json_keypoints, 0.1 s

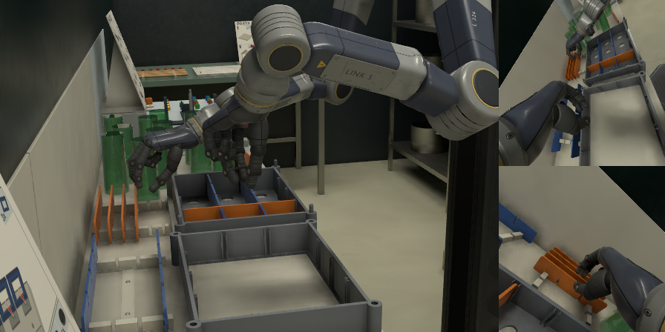R 610 -16 86, 45 7 -89, 88 13 45, 15, tips 15 32 124, 23 62 125, 7 62 125, -10 40 66, -22 39 59. L 466 335 192, 0 0 -100, -42 91 0, 15, tips 15 -32 124, 24 -62 125, 6 -61 125, -10 -40 66, -22 -39 60. Base. Camera 609 1262 475, -15 -95 -27, -99 17 -3
{"right": {"points": [556.2, -24.3, 193.6, 594.4, -18.4, 78.6, 624.9, -13.9, 94.2], "thumb": [14.9, 32.3, 124.1], "index": [23.3, 62.0, 125.4], "middle": [6.6, 61.7, 125.1], "ring": [-9.7, 39.9, 66.2], "little": [-21.5, 39.1, 59.3]}, "left": {"points": [466.5, 334.9, 311.7, 458.9, 350.8, 191.7, 473.7, 319.2, 191.7], "thumb": [14.9, -31.7, 124.2], "index": [23.6, -61.8, 125.3], "middle": [6.4, -61.5, 124.8], "ring": [-10.0, -40.2, 65.7], "little": [-21.5, -38.8, 59.6]}, "base": [0.0, 0.0, 0.000]}

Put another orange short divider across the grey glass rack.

{"right": {"points": [565.1, -24.4, 189.6, 609.0, -23.0, 76.6, 639.0, -22.0, 93.5], "thumb": [15.0, 31.9, 123.9], "index": [23.3, 61.2, 125.4], "middle": [6.5, 60.9, 125.3], "ring": [-9.7, 39.9, 66.3], "little": [-21.3, 39.1, 59.3]}, "left": {"points": [466.6, 334.9, 311.7, 459.0, 350.7, 191.7, 473.7, 319.1, 191.7], "thumb": [14.7, -32.3, 124.4], "middle": [6.3, -61.5, 124.8], "ring": [-10.0, -40.2, 65.3], "little": [-20.9, -38.9, 59.0]}, "base": [0.0, -0.1, 0.000]}
